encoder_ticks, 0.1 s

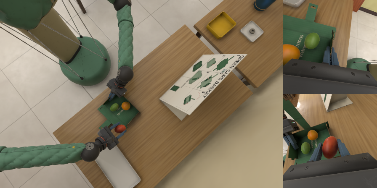R joints 49 64 -69 97 -64 40 -63, 777 -344 867, 29 72 -63, 93 -37 0, 46. L joints 33 13 -57 96 -111 68 -48, 621 -228 803, -17 -72 -67, -97 23 0, 1. Torso joints 756. Camera 847 -243 1759, -7 14 -99, 87 50 0
2604,2776,1265,3146,1321,2507,1328,46,2419,2199,1403,3141,784,2823,1500,1,756

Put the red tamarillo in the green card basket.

2607,2755,1246,3164,1297,2515,1326,37,2420,2199,1402,3141,783,2823,1501,0,756
